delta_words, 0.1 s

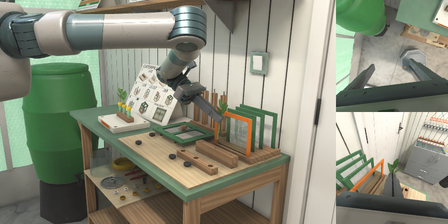R 175 290 977, 68 54 -50, -59 -1 -81, 2. L -771 117 1492, 0 100 0, 86 0 -52, 128. Base. Camera 456, 0 26 96, 100 0 0

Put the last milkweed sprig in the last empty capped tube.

R left 49 up 6 away 54 tipaway 2 ccw 7 tipleft 3 close 2 L right 0 tipaway 0 B500500500
